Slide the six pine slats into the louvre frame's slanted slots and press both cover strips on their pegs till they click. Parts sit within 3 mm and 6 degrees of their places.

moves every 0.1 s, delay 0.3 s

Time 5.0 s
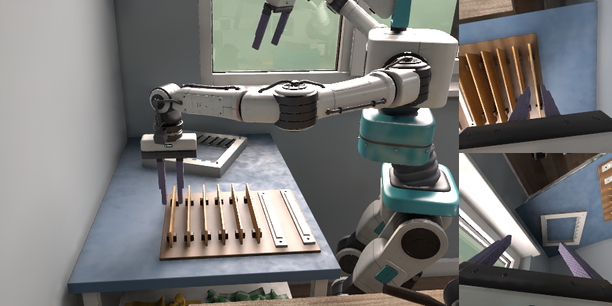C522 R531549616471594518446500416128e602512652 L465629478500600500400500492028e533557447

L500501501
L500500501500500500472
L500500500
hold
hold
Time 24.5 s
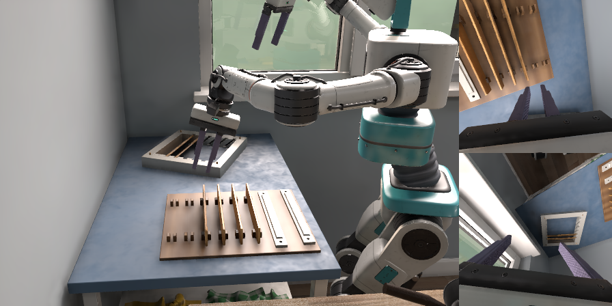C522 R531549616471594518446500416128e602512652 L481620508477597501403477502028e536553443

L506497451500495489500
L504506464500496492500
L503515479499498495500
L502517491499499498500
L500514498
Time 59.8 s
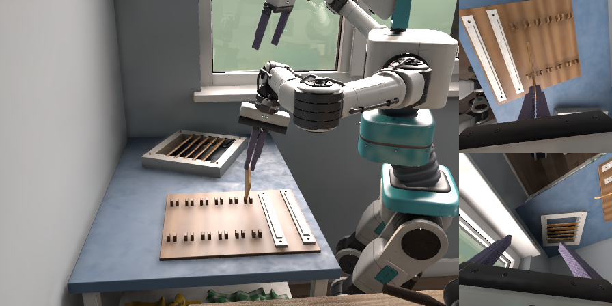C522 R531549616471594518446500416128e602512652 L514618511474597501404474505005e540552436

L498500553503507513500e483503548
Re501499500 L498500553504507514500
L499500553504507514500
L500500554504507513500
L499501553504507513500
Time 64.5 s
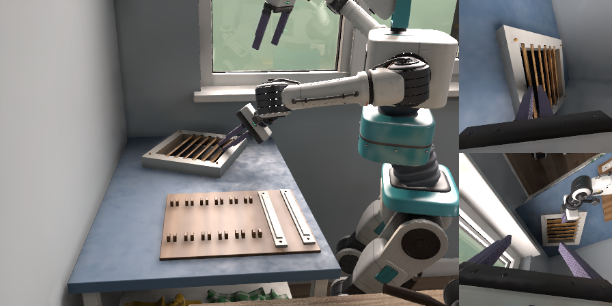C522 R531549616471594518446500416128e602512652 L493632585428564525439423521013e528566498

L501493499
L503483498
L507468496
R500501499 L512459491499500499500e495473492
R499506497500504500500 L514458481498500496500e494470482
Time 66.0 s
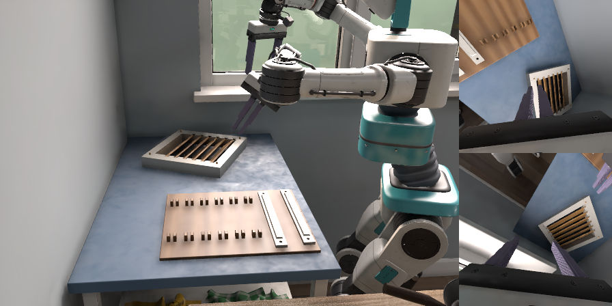C522 R526574604491597521409500459069e586517641 L508602541454588516417452528013e530546456

R492534481495523500500 L515489441495499485500
R492535482495523500500 L514488441495499486500
R491535482495523501500 L515488441495500486500
R491535481495523501500e489515491 L515489443495500485500
R491535481495523502500 L513489447495499486500
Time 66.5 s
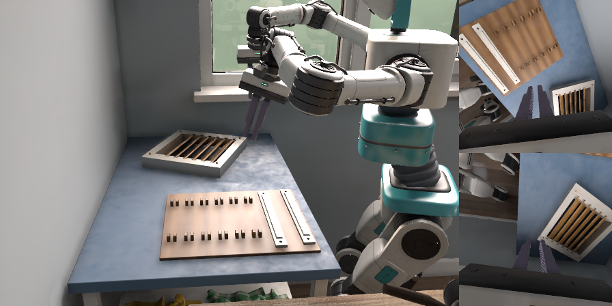C522 R522591595500599515400500498023e578524636 L515597512476597509408475530013e541544436

R490535481495523502500 L510492459496499490500
R490535482495524502500 L507495474497500493500
R490535482495523503500 L503498487
R490534484496521503500
R494527489498513502500
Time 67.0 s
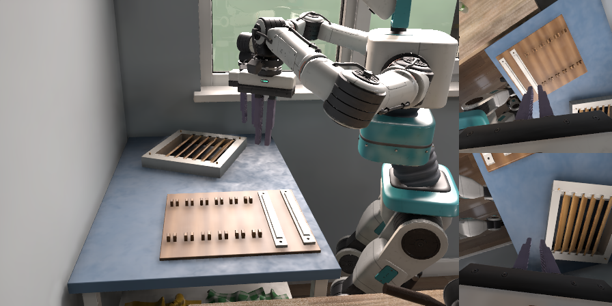C522 R517613583503600504411500546023e571536629 L522591485499600501405499531013e555546421

R497520496499506502500 L500500500
R500511499
R500503500
hold
hold
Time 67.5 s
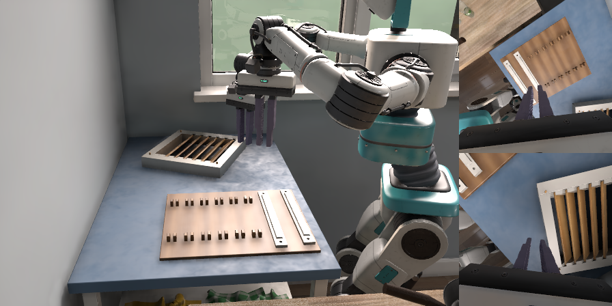C522 R514626578500600500423500564023e569543627 L522591484500600500405500531013e556546421

B500500501
B499500506
B498500516
B498500527
R500500499 L501500499 B497500538
R500500499 B496500548
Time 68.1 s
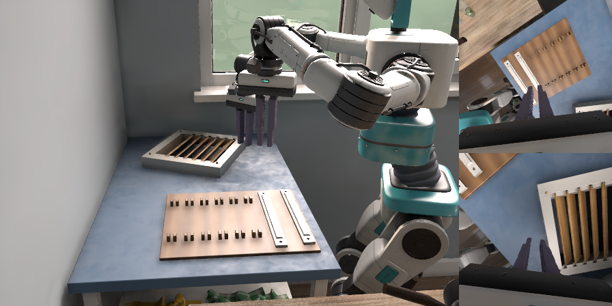C522 R513626576500600500422500562023e567543626 L524591482500600500404500529013e558546419

L501500499 B495500557
L500500499500499500500 B494499564
R500500499 L500500499 B494499570
B493500574
B493500577
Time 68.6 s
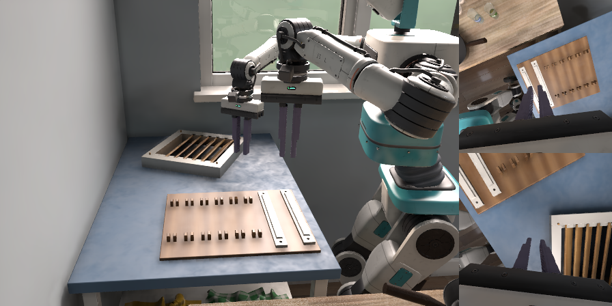C522 R510626551500600500411500546023e553543611 L539591461500600500400500509013e585546406

B493499578
R500500500 B493499577
B494500574
B494500569
B494500563
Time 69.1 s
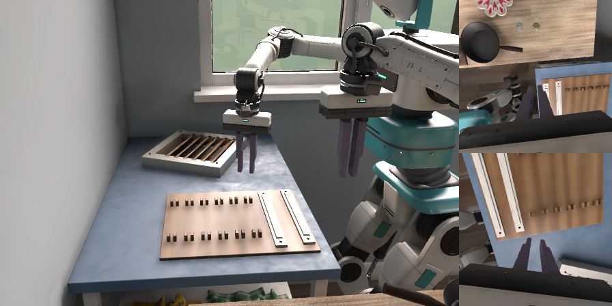C522 R514626514500600500402500518023e539543584 L568591437500600500402500480013e628546397

B495499556
B496499548
R499500501 B497500538
L499500500 B498500527
B499500516
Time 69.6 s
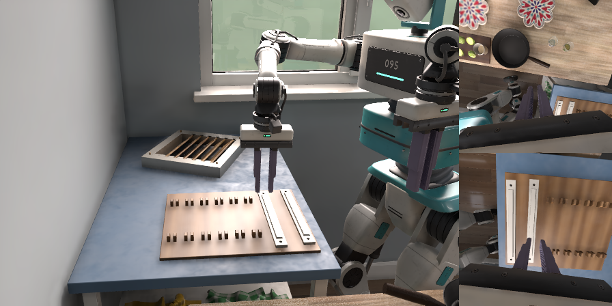C522 R525626489500600500400500497023e534543564 L593591424499600500409500459013e658546398

R499500501 L498500501
hold
hold
L501500500500501500500
hold
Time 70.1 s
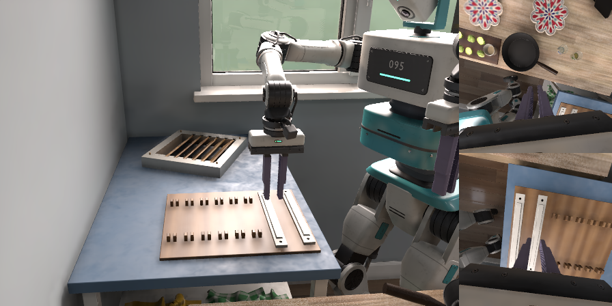C522 R529626481500600500401500490023e532543555 L602591422500600500412500453013e670546401

L500500500
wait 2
R499508501
R499516502
R499523502500501499500
R499525501
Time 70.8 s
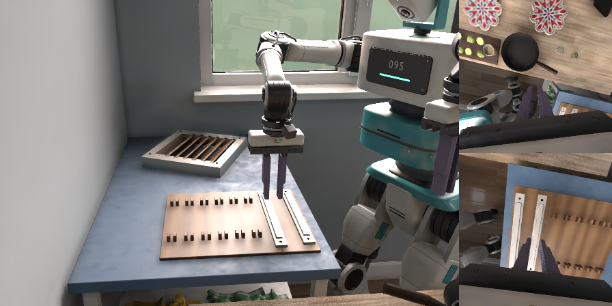C522 R529626481500600500401500490023e532543555 L602591422500600500411500454013e670546401

R500523500
R500518499
R500511500
hold
hold
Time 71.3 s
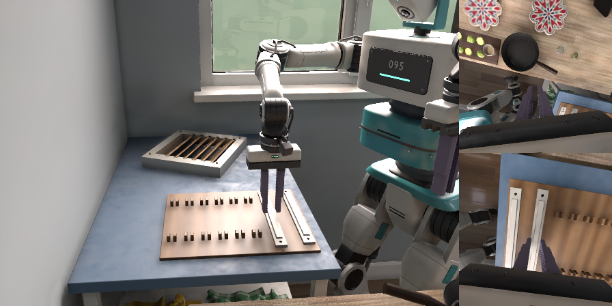C522 R528637482501600500400501491023e532549554 L602591422500600500411500454013e670546401

R500503500500500500477
hold
hold
hold
hold
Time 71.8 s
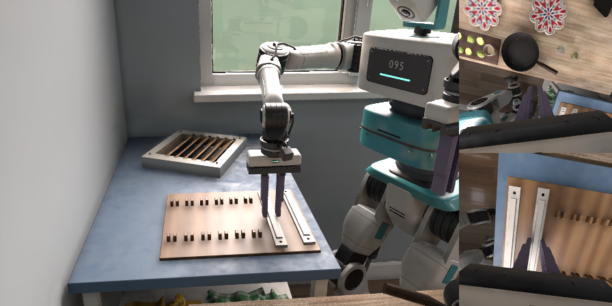C522 R528639482500600500400500491015e532550554 L602591422500600500411500454013e670546401

hold
R500494500
R500483501
R496468505500498500500
R491460512500495500500
R479469524500490500500
R471483535501486500500
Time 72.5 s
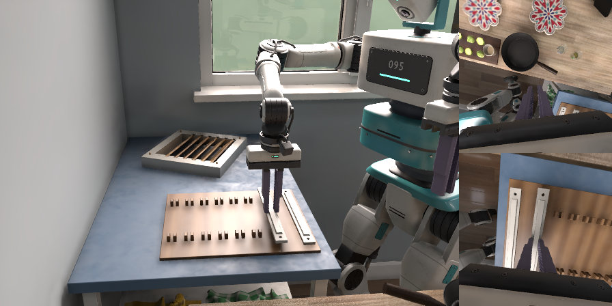C522 R527632483500600500401500489015e531546556 L602591422500600500411500454013e670546401

R467493542501484499500
R465497542500483500500
R465499543500482500500
R465498543501482500500e498499533
R465498542501483500500e500497530
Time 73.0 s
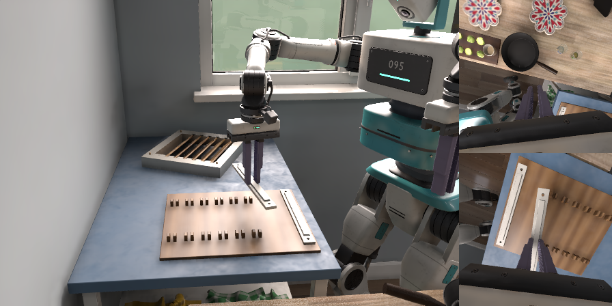C522 R514623499500600500405500467015e528542570 L602591422500600500411500454013e670546401

R465498542500483500500
R465498542500482500500
R465498542501482501500
R466498542501483501500
R466498542500483500500
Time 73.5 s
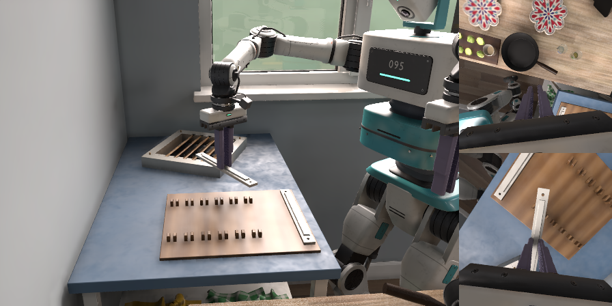C522 R495622522501600499421500438015e527542588 L602591422500600500411500454013e670546401

R465498543500482500500
R465498543501482501500
R465498542501483501500
R467499540500483500500
R474507532500486500500
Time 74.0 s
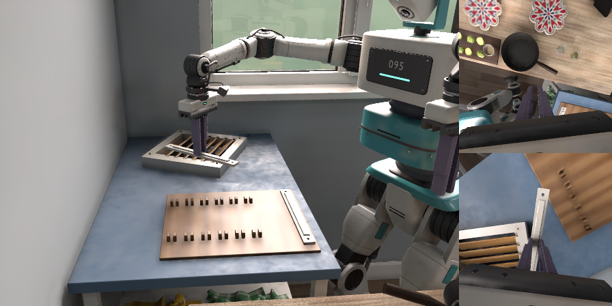C522 R474620548500600500449500414015e528545600 L602591422500600500411500454013e670546401

R482514521501491501500
R490516510501495501500
R496514503
R499510500
R500505499
